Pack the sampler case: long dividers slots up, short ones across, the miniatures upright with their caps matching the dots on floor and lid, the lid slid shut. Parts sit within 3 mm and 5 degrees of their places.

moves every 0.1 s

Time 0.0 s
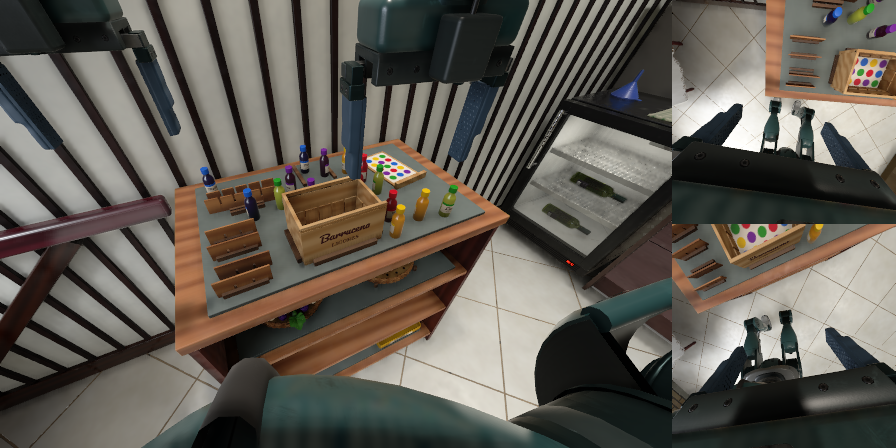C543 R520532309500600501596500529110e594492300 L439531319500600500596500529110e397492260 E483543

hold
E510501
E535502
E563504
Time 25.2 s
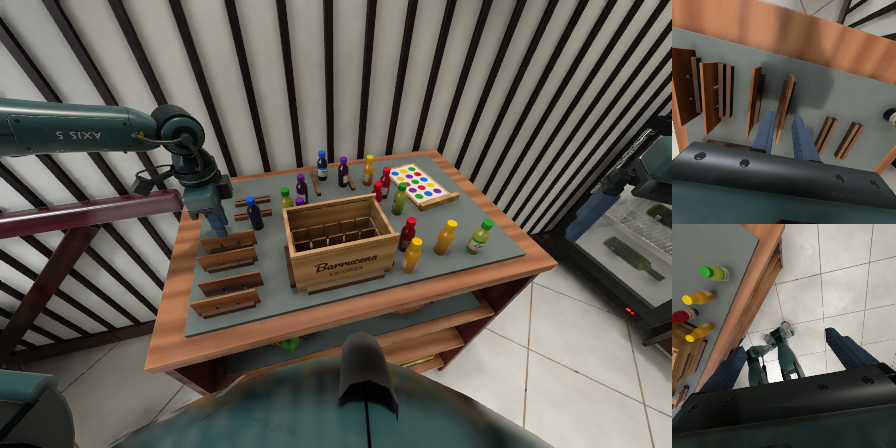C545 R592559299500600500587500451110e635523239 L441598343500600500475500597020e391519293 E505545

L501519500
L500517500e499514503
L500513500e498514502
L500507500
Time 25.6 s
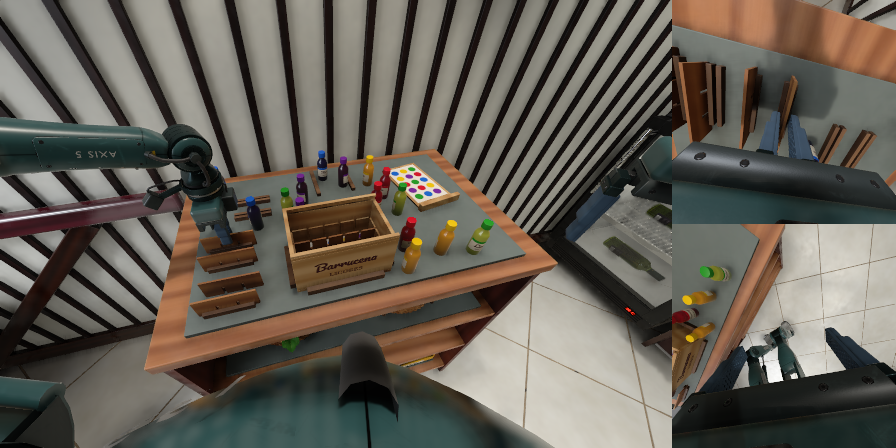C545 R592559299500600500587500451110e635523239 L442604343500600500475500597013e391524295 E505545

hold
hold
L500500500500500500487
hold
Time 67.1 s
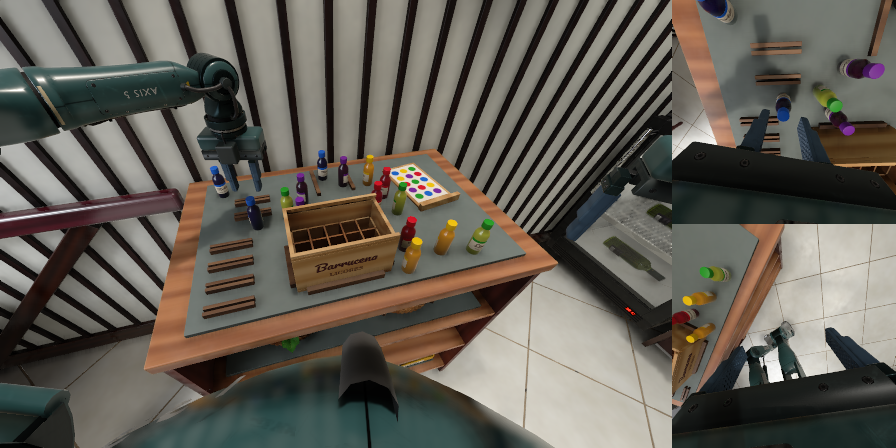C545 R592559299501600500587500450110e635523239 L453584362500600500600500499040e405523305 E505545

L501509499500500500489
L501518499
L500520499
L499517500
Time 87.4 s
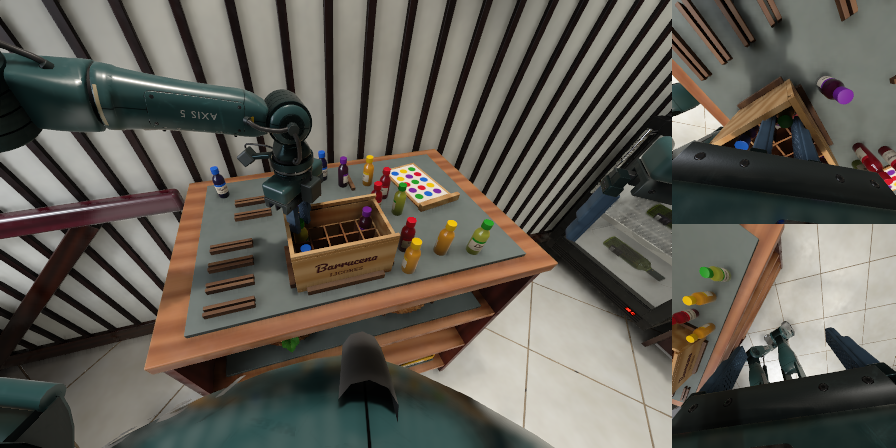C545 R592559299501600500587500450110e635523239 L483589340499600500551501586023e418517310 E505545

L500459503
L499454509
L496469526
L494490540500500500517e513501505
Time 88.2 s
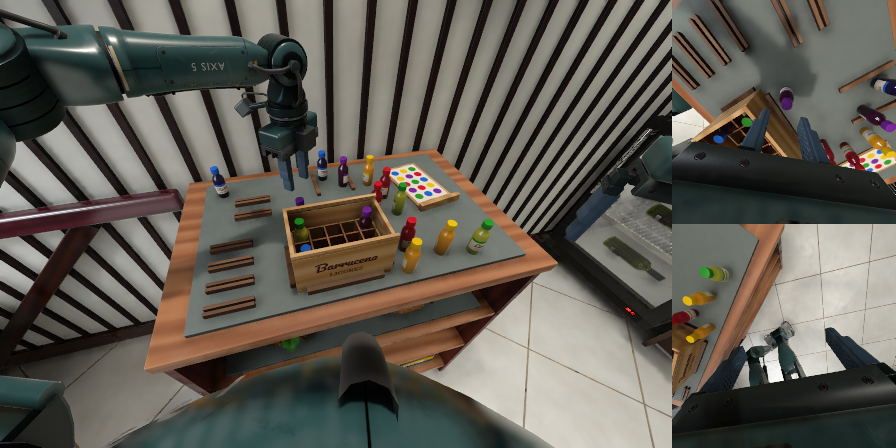C545 R592559299501600500587500450110e635523239 L481579360499600499550501586040e424516312 E505545

L500518503
L500512501
L500507500
hold
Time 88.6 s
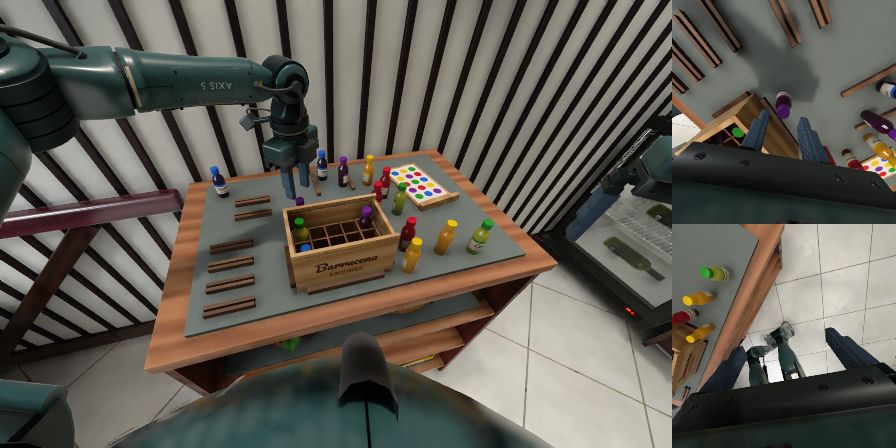C545 R592559299501600501587500450110e635523239 L481585360499600500550501586040e424518313 E505545

hold
hold
hold
L499509500500500499489
L499518499
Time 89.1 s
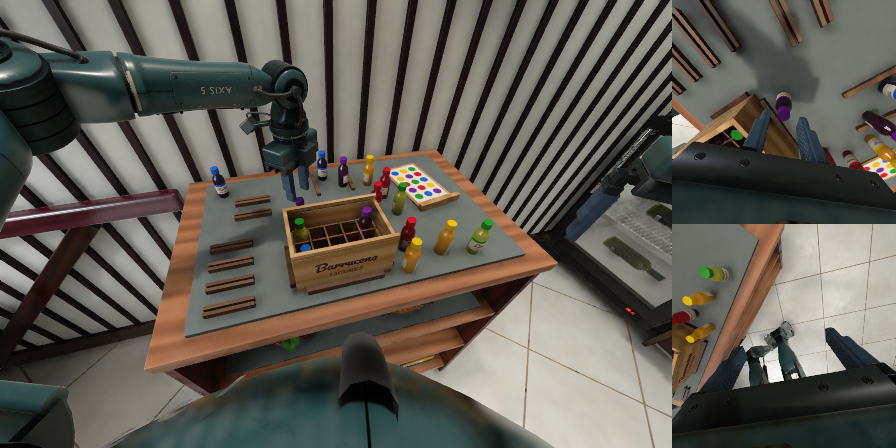C545 R592559299501600501587500450110e635523240 L480587360500600500550500586033e424519313 E505545

L499520499
L500517500
L500510501
hold
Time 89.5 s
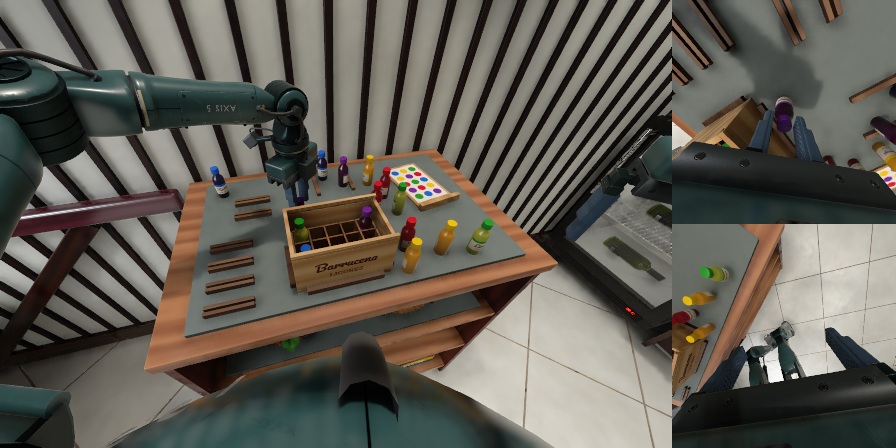C545 R592559299501600500587500450110e635523239 L480593360500600500550500586029e424523314 E505545

L500500500
L500499500500500500471
hold
L500500500
hold
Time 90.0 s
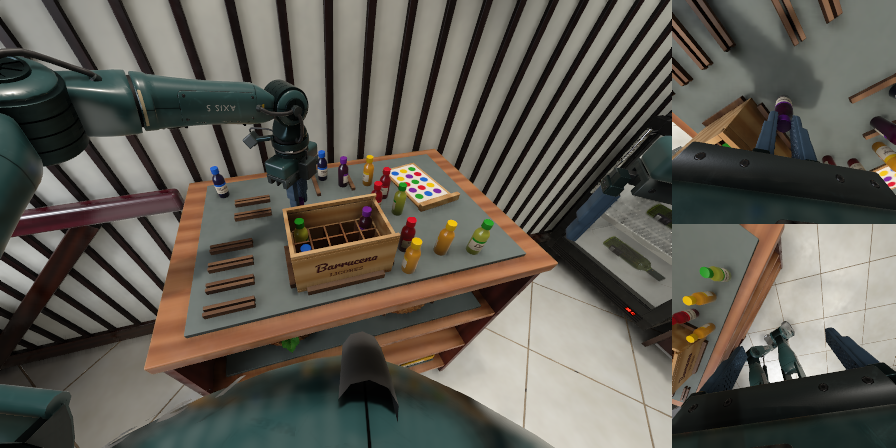C545 R592559299501600500587500450110e635523239 L480593360500600500550500586018e424523314 E505545

L500498500
L500488500
L501475499
L501460498
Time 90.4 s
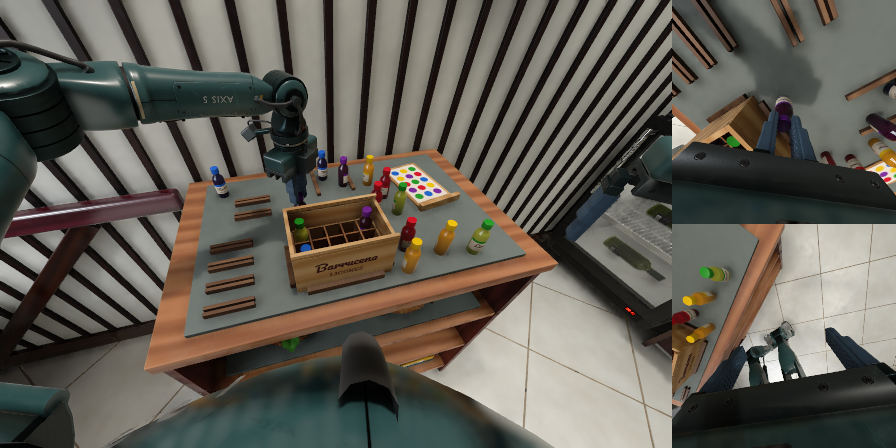C545 R592559299501600500587500450110e635523239 L481588360500600500550500586018e424520313 E505545

L501449497
L503445494e501473492
L506449488e502473491
L513467475e499480492
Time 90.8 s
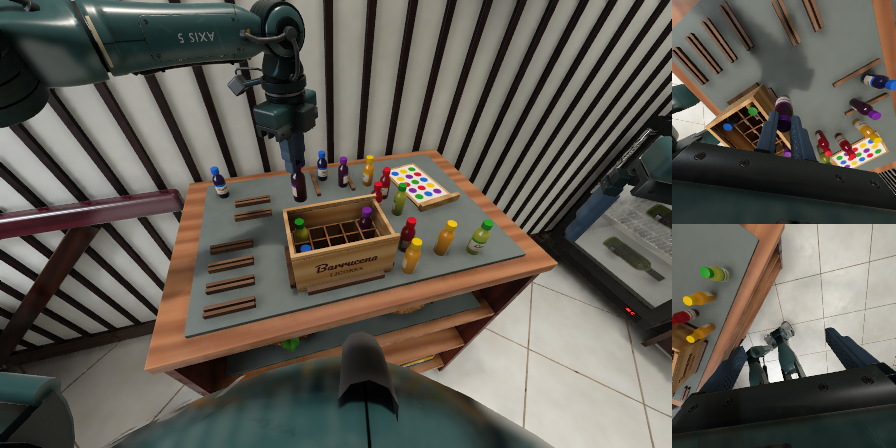C545 R592559299501600500587500450110e635523239 L482565357500600500550500586018e424510310 E505545

L519486463e498487494
L519497462e498491495
L517499466e500492496
L515500472
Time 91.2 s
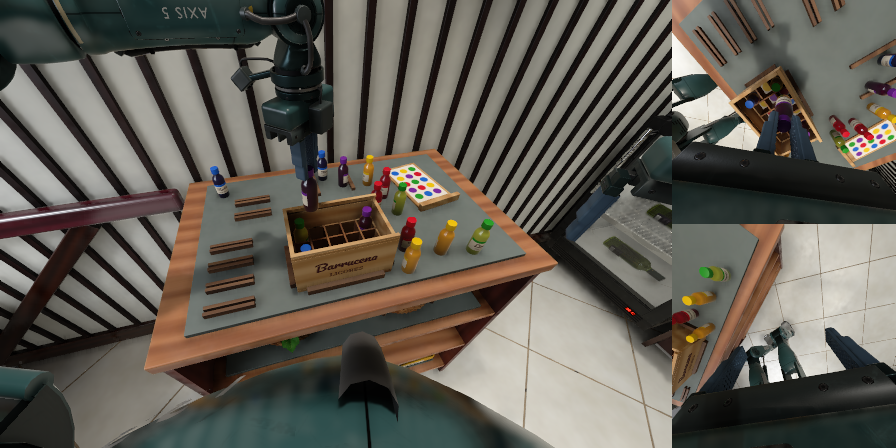C545 R592559299501600500587500450110e635523239 L490562342500600500550500586018e423505307 E505545

L512500478
L507502485
L504504492
L502503497
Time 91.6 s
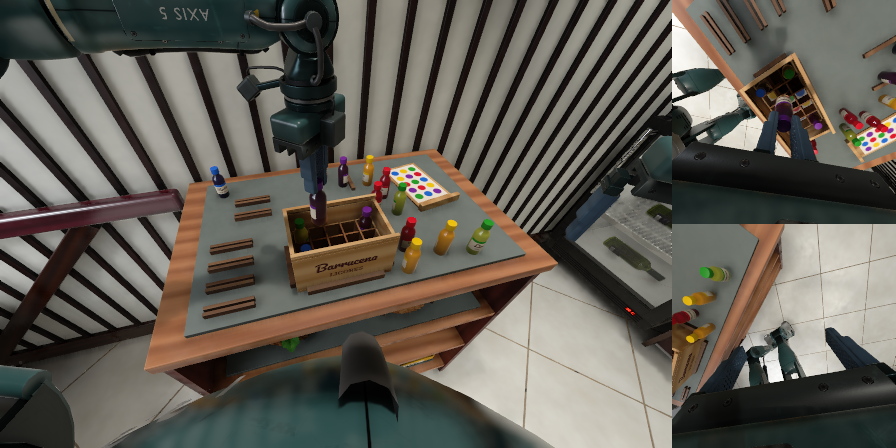C545 R592559299501600500587500450110e635523239 L493562335500600500550500586018e424504307 E505545

hold
hold
L500509500
L500520500500500501500
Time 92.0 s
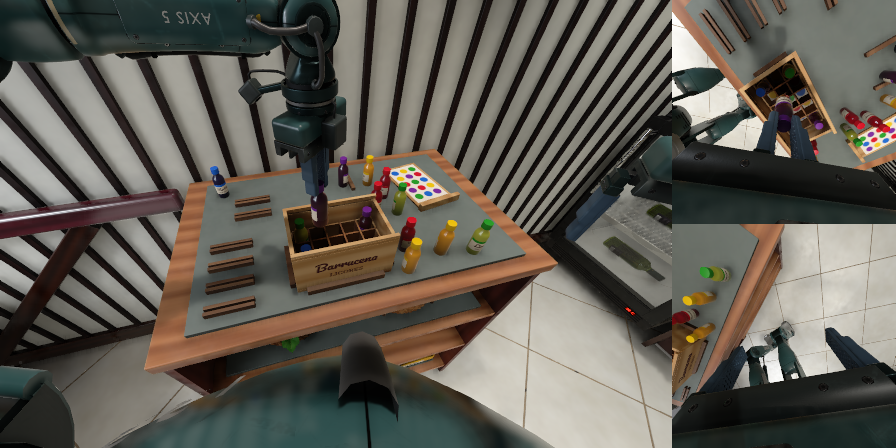C545 R592559299501600501587500450110e635523240 L494564335500600500550500586018e424504308 E505545

L499530500500499501500
L500534500
L500531500
L500525500
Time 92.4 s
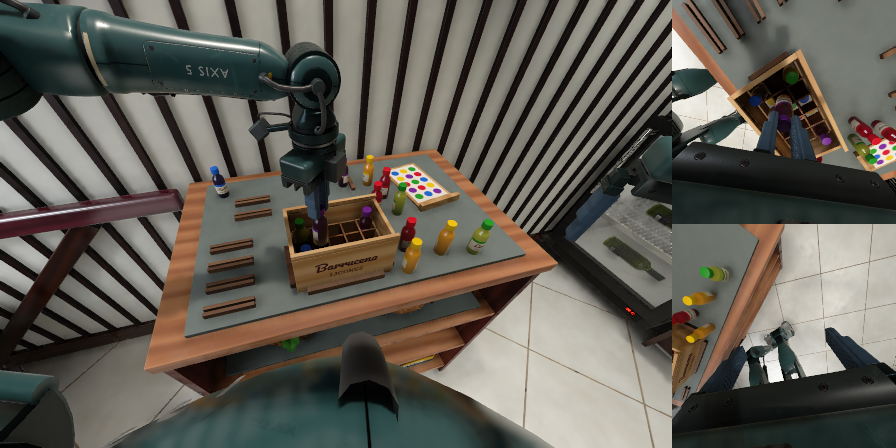C545 R592559299501600500587500450110e635523239 L493578334499600500550501587018e424510310 E505545

L500525500
L500528500e503510504
L500525500e503507503
L500518500
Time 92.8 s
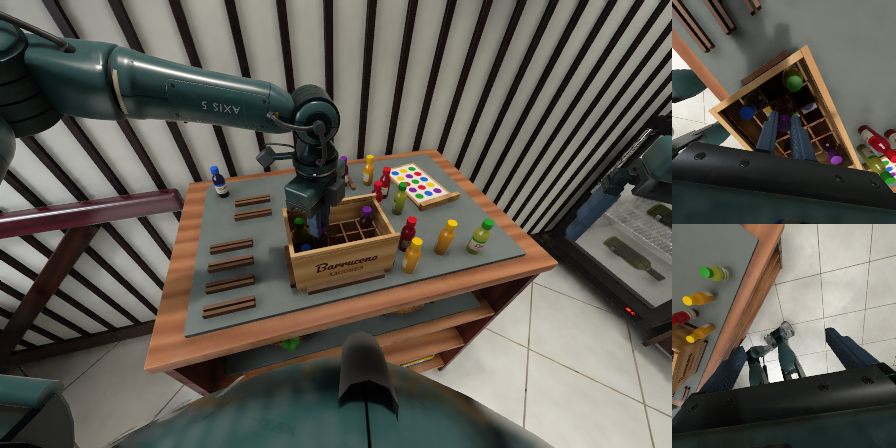C545 R592559299501600500587500450110e635523239 L493589334499600500550501587018e425514312 E505545

L500510500
L500505500500500500510
L500502500500500500506
hold
